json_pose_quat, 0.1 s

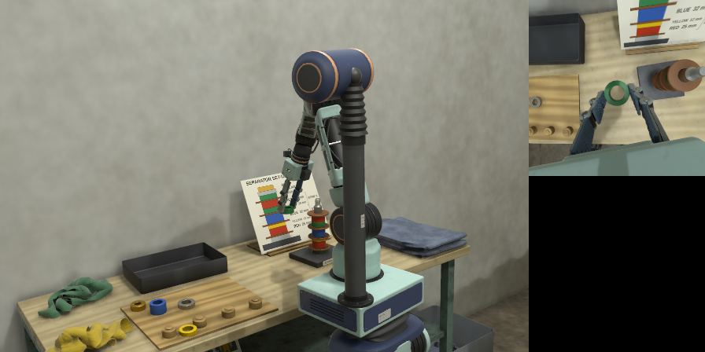R 518 -201 1120, 36 3 -93, 7 -100 0, 51. Base. Camera -942 1148 1674, 74 -63 -22, -66 -75 -5
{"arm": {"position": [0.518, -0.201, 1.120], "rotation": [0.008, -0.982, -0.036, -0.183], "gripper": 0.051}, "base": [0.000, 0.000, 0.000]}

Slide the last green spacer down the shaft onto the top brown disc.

{"arm": {"position": [0.523, -0.255, 1.134], "rotation": [0.003, -0.982, -0.019, -0.187], "gripper": 0.042}}
